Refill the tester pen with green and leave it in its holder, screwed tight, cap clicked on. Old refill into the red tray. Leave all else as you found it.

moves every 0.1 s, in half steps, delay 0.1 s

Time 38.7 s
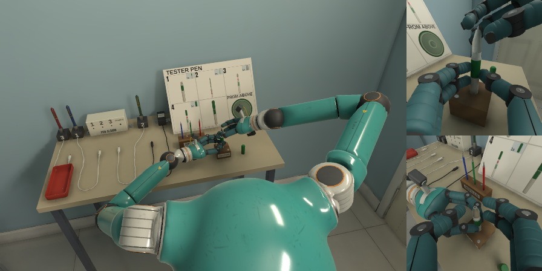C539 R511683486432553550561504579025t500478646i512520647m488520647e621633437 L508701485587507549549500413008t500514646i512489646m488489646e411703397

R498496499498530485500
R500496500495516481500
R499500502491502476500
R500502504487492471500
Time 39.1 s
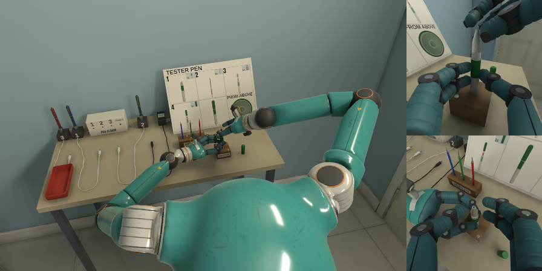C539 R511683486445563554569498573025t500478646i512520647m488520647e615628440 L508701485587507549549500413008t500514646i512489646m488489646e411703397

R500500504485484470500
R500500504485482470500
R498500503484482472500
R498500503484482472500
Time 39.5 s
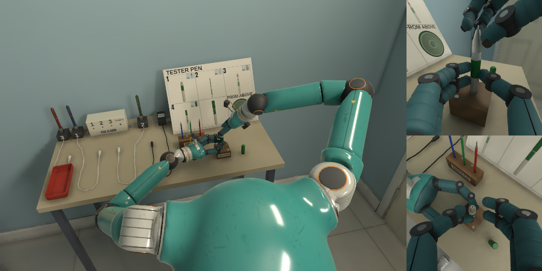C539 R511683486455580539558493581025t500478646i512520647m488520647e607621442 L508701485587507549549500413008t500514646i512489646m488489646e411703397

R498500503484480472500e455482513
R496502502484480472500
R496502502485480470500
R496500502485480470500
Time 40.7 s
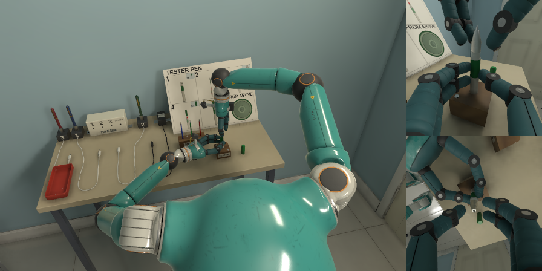C539 R510685486500600499519501598025t500478646i512520647m488520647e575620450 L508701485587507549549500413008t500514646i512488646m488488646e411703397

hold
hold
R500500500501544498500
R502500501501588498500e492482493
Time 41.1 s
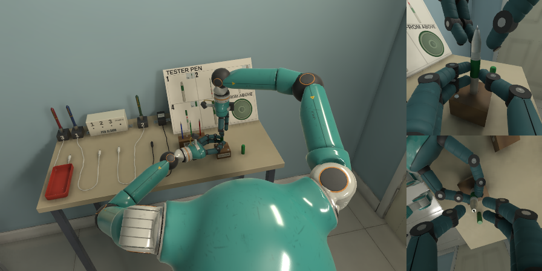C539 R510685486500600500532500595025t500478646i512520647m488520647e575619450 L508701485587507549549500413008t500514646i512488646m488488646e411703397

R500500500500602500500
R500500500502602501500
R500502500502602501500
R500500500502604501500e492482493
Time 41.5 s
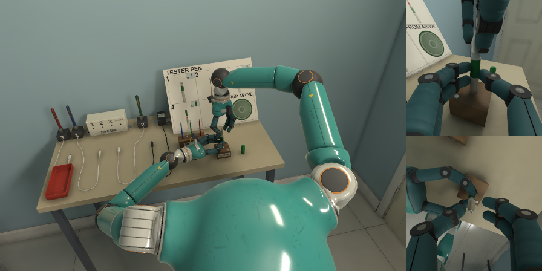C539 R510685486500600500589500545025t500478646i512520647m488520647e574616448 L508701485587507549549500413008t500514646i512488646m488488646e411703397

R500500500500604500500
R500500500500604500500
R502500501500602500500e489480491
R502500501503602499500 Lt500484492
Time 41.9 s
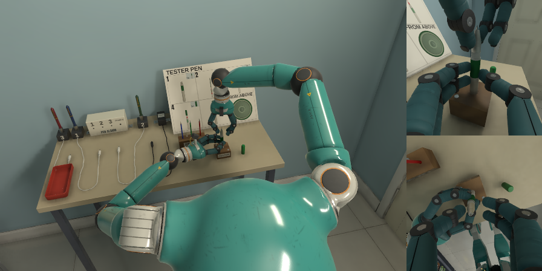C539 R511685486500600499595500469025t500478646i512520647m488520647e572612447 L508701485587507549549500413008t500514646i512488646m488488646e411703397

R500498500503604499500
R500500500500602500500
R500500500500604500500
R500500500502602501500e486480489
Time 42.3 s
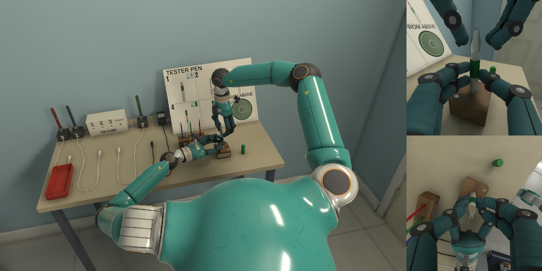C539 R511685486500600499536499407025t500478646i512520647m488520647e569608445 L508701485587507549549500413008t500513645i512488647m488488646e411703397

R500498500502602501500
R500500500500602500500
R500500500500602500500e493494496
R500500500501602498500e501500498
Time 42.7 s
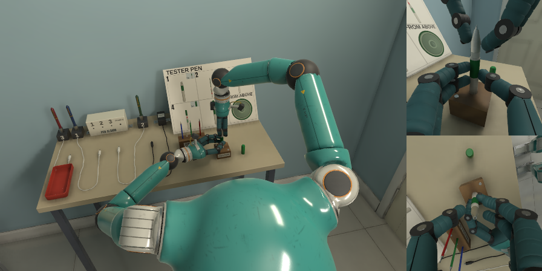C539 R510685486500600500460499408025t500478646i512520647m488520647e567605443 L508701485587507549549500413008t500513645i512488647m488488646e411703397

R502500501501604498500
R500500500502604501500e501502503
R498500499502602501500
R502502501500604500500e502502501
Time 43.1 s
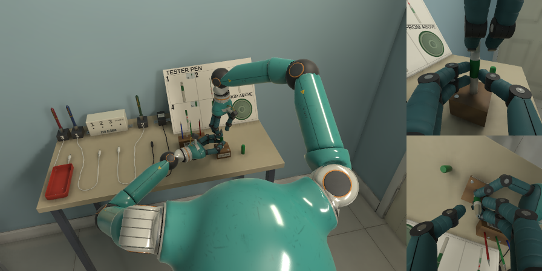C539 R511685486500600500407500464025t500478646i512520647m488520647e567605442 L508701485587507549549500413008t500513645i512488647m488488646e411703397

R500498500502604501500 Li500511495m500511496
R500500500502594501500
R500500500500560500500
R500500500500522500500
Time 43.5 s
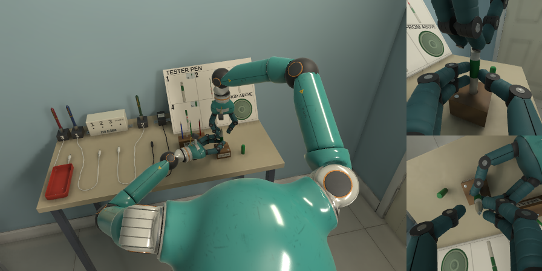C539 R510685486500600500402500517025t500478646i512520647m488520647e565603441 L508701485587507549549500413008t500513645i512488646m488488646e411703397

hold
hold
hold
hold
R498504499t500505500i500495500m500494500
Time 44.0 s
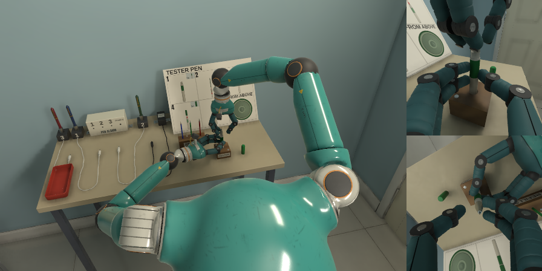C539 R510685486500600500402500519025t500478646i512520647m488520647e565603441 L508701485587507549549500413008t500513645i512488646m488488646e411703397

R498506496
Rt500505500i500495500m500494500
Rt500505500i500495500m500494500
Rt500505500i500495500m500494500
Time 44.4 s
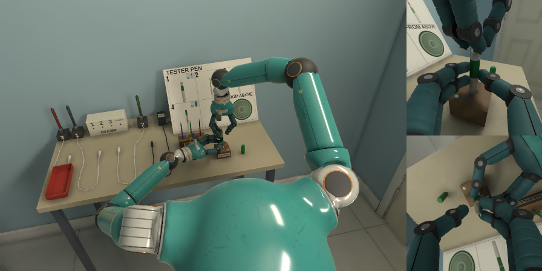C539 R510686486500600500402500519013t500484646i512514647m488514647e565603441 L508701485587507549549500413008t500513645i512488646m488488646e411703397

Rt500505500i500495500m500494500
Rt500505500i500494500m500500499
Rt500505500i500497500m500501499
Rt500505500i500500499
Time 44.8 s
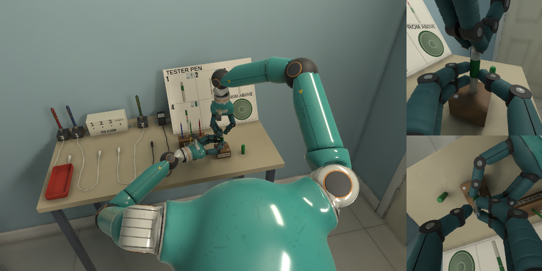C539 R510686486500600500402500519003t500490646i512510647m488512647e565603441 L508701485587507549549500413008t500513645i512488646m488488646e411703397

Rt500502499i500497499m500497499
Rt500503498i500494498m500493498
R500500500500492500500t500506496i500492497m500491497
R499500502498456499500t500505497i500494498m500494498
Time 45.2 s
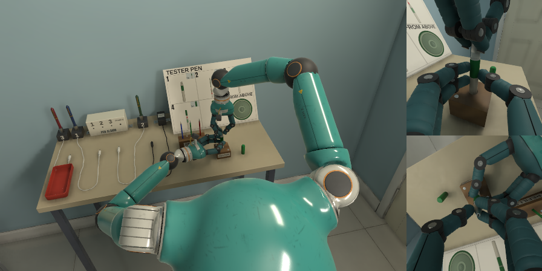C539 R510686486500600500401500516000t500492645i512508646m488510646e565603441 L508701485587507549549500413008t500513645i512488646m488488646e411703397

R498500503498416499500i500496499
R500500504500398500500t500503499
R500500504500396500500t500504499i500497499
R498500503498396499500t500505498m500495498
